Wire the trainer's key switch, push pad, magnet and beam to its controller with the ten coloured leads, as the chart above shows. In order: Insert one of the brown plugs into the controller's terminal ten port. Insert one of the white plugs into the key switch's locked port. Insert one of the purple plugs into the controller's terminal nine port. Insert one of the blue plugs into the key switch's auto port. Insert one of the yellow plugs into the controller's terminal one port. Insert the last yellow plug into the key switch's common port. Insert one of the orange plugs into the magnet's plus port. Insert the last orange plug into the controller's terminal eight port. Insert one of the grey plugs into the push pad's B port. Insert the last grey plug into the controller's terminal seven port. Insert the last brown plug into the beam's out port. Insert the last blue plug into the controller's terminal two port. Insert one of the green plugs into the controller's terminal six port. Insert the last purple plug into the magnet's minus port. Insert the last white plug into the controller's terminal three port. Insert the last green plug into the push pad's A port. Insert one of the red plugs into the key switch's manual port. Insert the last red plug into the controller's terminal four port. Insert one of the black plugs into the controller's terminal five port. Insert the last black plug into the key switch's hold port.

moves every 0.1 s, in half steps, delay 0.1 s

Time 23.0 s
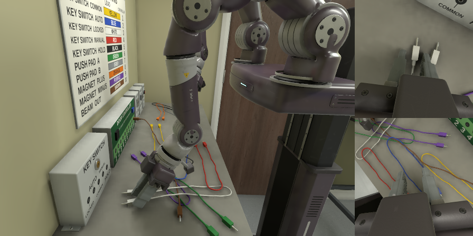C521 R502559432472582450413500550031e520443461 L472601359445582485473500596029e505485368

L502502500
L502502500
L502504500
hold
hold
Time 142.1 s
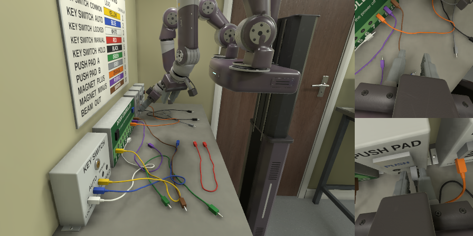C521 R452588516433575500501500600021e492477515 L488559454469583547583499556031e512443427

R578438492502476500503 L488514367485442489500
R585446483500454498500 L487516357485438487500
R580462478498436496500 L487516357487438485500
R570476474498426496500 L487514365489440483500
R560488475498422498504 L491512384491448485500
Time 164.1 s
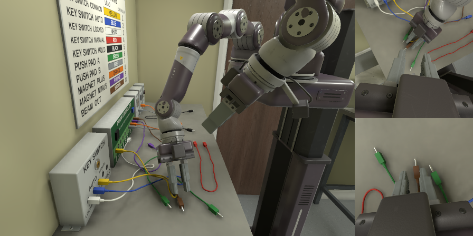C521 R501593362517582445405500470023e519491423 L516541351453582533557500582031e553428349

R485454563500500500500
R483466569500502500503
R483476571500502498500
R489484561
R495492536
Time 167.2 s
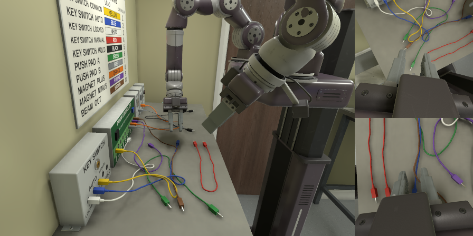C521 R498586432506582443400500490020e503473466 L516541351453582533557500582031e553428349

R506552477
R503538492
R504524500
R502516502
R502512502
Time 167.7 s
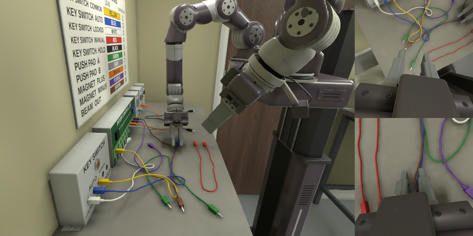C521 R499597428506582443401500490020e503481463 L516541351453582533557500582031e553428349

R502510502
R502508502
R502506502
R502506502
hold
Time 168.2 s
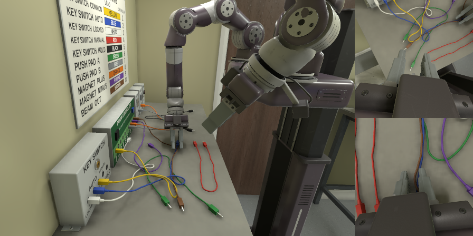C521 R499600428506582443400500490020e502484462 L516541351453582533557500582031e553428349

hold
hold
R502498502500500500480
hold
hold
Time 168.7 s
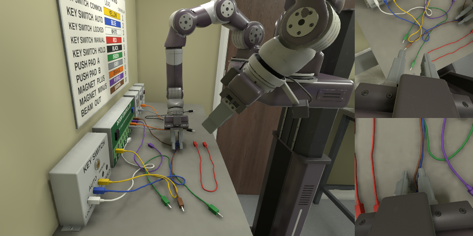C521 R499600428506582443400500490005e502485462 L516541351453582533557500582031e553428349

hold
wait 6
R506478506500498500500
R513458513500496500500
R524454526500492500500
R533462540498490500500
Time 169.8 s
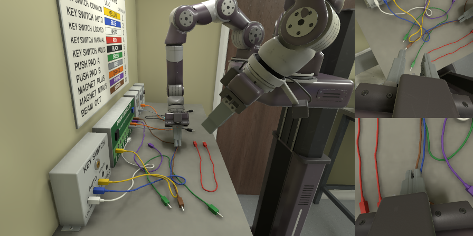C521 R500596429506582444401500489003e503480463 L516541351453582533557500582031e553428349

R534468550498492500500
R534472554500494498500
R532476556500494498500
R530480558500494498500
R527482560500494500500
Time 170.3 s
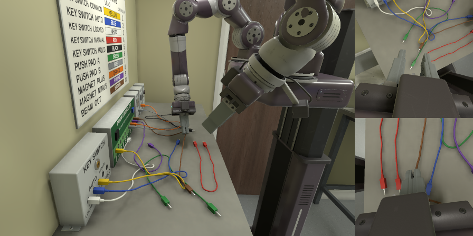C521 R508588441510582444401500483003e504472474 L516541351453582533557500582031e553428349

R523484560500494500500
R521486563
R521488563500496500500
R518488559500494500500
R516490553
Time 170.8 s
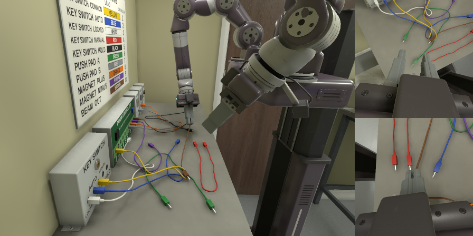C521 R514584457512582444402499479003e505469490 L516541351453582533557500582031e553428349

R511494533
hold
hold
R500500500500498500500
hold
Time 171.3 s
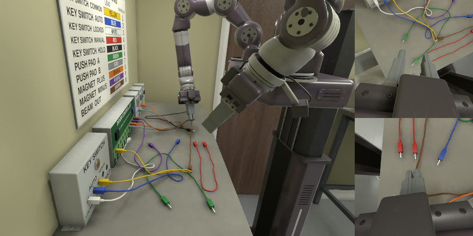C521 R516583464513582444403500477003e506467497 L516541351453582533557500582031e553428349

hold
R502498502
R502498504
R497504518
R495512535
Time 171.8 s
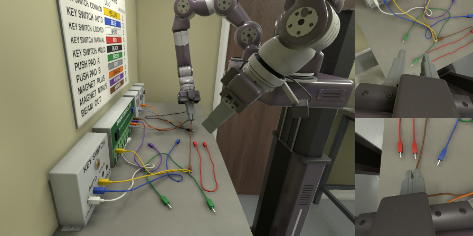C521 R516583465513582444403500476003e506468498 L516541351453582533557500582031e553428349

R491518545
R489522545
R489528543
R491532537
R490536527
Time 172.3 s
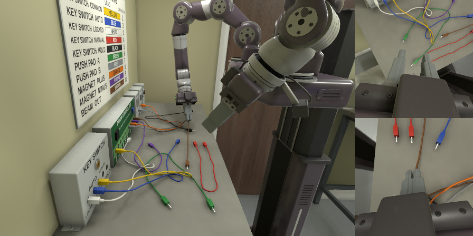C521 R513588475514582444403500476003e505473507 L516541351453582533557500582031e553428349

R489534519
R493522511
hold
hold
hold
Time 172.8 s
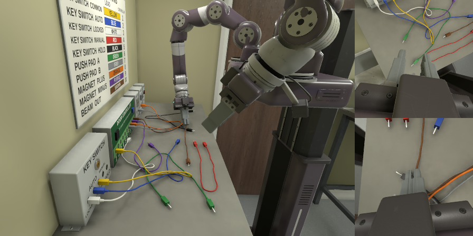C521 R511595479513582445403500476003e505479511 L516541351453582533557500582031e553428349

hold
hold
R502498500
hold
hold
R502498500500500500517
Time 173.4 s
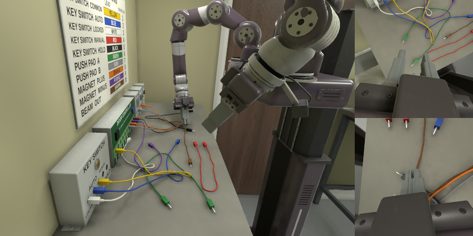C521 R511595479513582445403500476003e505479511 L516541351453582533557500582031e553428349

hold
hold
hold
R502482494
R501452480500502500500
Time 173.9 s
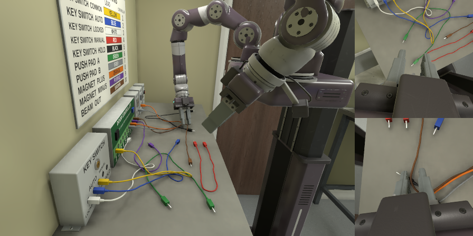C521 R511594479513582445403500476020e505478510 L516541351453582533557500582031e553428349

R501436454500506500503
R502440420500510500500
R504456393500512500505
R503474381500512500500
R503488379498514500500
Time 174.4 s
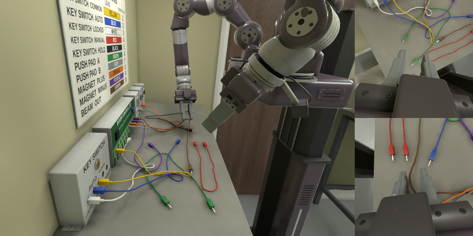C521 R511581457509583445401500484025e505465489 L516541351453582533557500582031e553428349

R503496379498514500500
R503502381498514500504
R503506379498514500500
R504514389500514500500
R503520408500512502500
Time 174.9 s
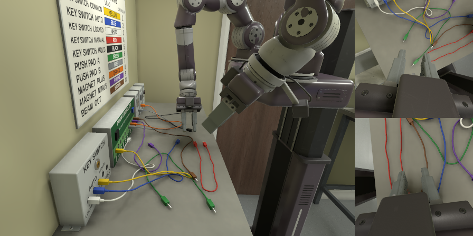C521 R511582427503582443400500495029e509466463 L516541351453582533557500582031e553428349

R503518438498508502500
R502510472
hold
hold
hold
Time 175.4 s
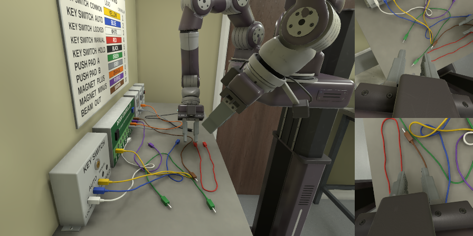C521 R511585416500582443400500500029e513469450 L516541351453582533557500582031e553428349

hold
R501486480500486500500
R497474458500470498500
R495478438498458498500
R497494430498452500500
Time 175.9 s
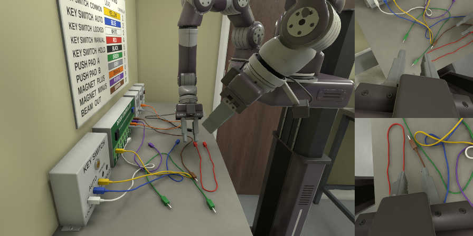C521 R510582408510582444402500482029e513467446 L516541351453582533557500582031e553428349

R497512434500454500500
R496522448500462500500
R498516474498478500500
R502504494
R502498502
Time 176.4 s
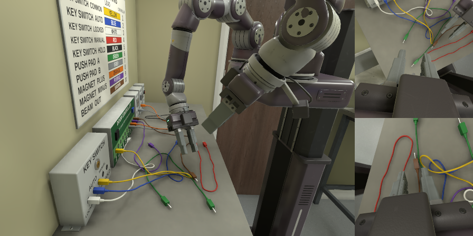C521 R509585396525582449410500456029e512473439 L516542350453582533557500582031e553428349

hold
R504502498500500500495
R517516483500502500500
R532532470
R530544472
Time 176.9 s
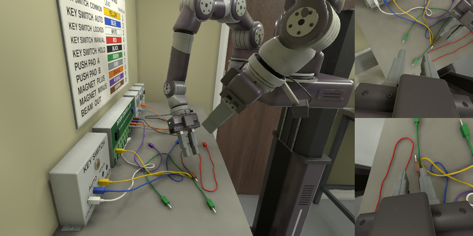C521 R511588394525582448410500457024e513474437 L516541351453582533557500582031e553428349

R521546482
R512536495
R502524502500502502497
R494512500
R490504495
